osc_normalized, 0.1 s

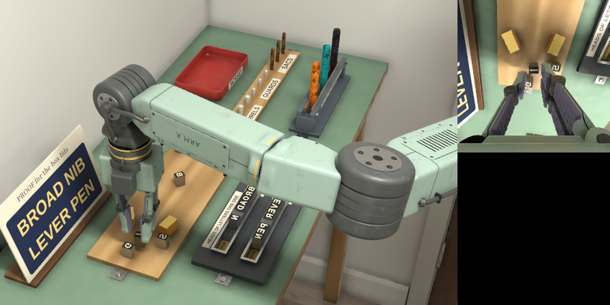R 802 2 863, 0 0 -100, -94 33 0, 23. Base. Camera 753 871 1685, -9 -78 -62, -99 10 1

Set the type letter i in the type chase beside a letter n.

[0.000, 0.000, -0.030, 0.000, -0.001, 0.004, 0.61, 0.000, 0.000, 0.000]
